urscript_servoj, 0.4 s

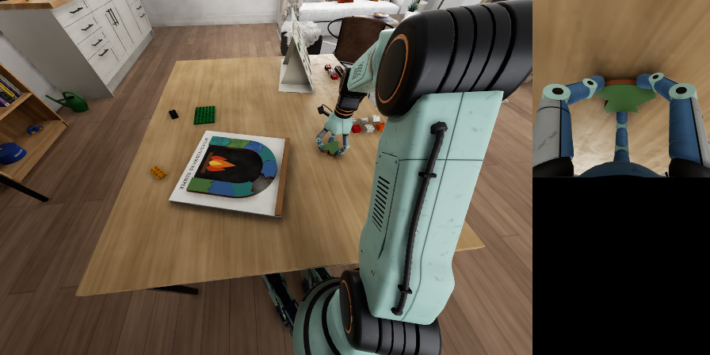R joints 35 19 95 9 56 71, 423 -278 17, 0 0 -100, -35 -94 0, 55, tips 0 -34 146, 30 14 145, -33 21 147. Torso joints 69. Base. Head -26 54. Camera 73 178 522, 52 -26 -81, -44 -90 0
servoj([0.6031, 0.3290, 1.6527, 0.1562, 0.9696, 1.2470])
rq_move(156)
set_thumb([0.000, -0.034, 0.146])
set_index([0.030, 0.014, 0.145])
set_middle([-0.033, 0.021, 0.147])
set_torso([0.069])
set_base([0.000, 0.000, 0.0000])
set_head([-0.4574, 0.9511])

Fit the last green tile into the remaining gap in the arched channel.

servoj([0.6043, 0.3181, 1.6449, 0.1544, 0.9879, 1.2449])
rq_move(182)
set_thumb([0.000, -0.023, 0.143])
set_index([0.015, 0.012, 0.141])
set_middle([-0.016, 0.008, 0.140])
